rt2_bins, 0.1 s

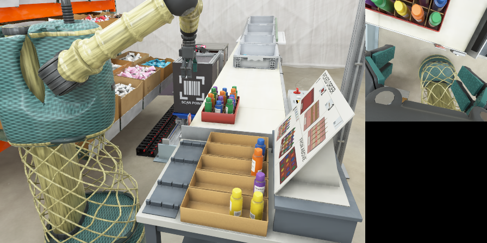R 554 171 246, 0 1 -100, -27 -96 -1, 112. Base. Camera 522 -1269 631, -1 91 -41, 100 0 -2

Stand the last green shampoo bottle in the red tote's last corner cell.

1 128 128 128 128 128 128 0 128 128 128
